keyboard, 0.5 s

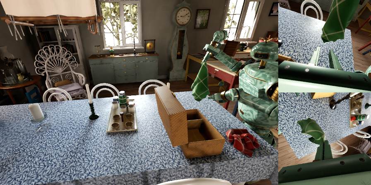R 533 262 1089, -43 90 -3, -90 -43 -9, 2. L 534 489 875, -20 53 82, 97 1 23, 28. Base. Camera 683, -1 44 90, 100 3 0

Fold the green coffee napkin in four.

R> a6 f2 w4 k5 e13 l1 x2
